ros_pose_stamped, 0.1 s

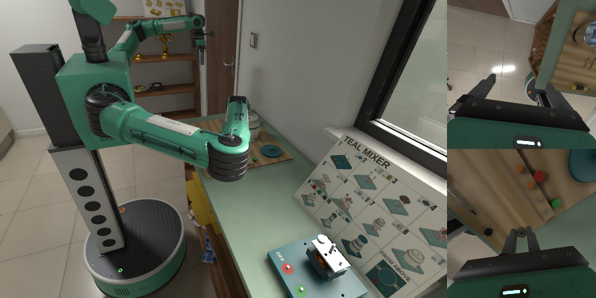R 521 -205 90, 0 1 -100, 89 -45 -1, 22. L 553 459 313, 0 0 -100, 0 -100 0, 110. Base. Camera 183 -943 647, 30 77 -57, 94 -35 3
right_pose: {position: {x: 0.5207, y: -0.2053, z: 0.0899}, orientation: {x: -0.851, y: -0.525, z: 0.000, w: 0.003}}
right_gripper: {position: 0.0216}
left_pose: {position: {x: 0.5532, y: 0.4587, z: 0.3127}, orientation: {x: 1.000, y: 0.000, z: -0.001, w: 0.001}}
left_gripper: {position: 0.1100}
base: {forward: 0.0000, left: 0.0000, turn_left: 0.000}

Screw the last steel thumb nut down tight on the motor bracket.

right_pose: {position: {x: 0.5265, y: -0.2598, z: 0.1001}, orientation: {x: -0.823, y: -0.568, z: 0.002, w: 0.001}}
right_gripper: {position: 0.0187}
left_pose: {position: {x: 0.5530, y: 0.4584, z: 0.3130}, orientation: {x: 1.000, y: 0.000, z: 0.000, w: 0.000}}
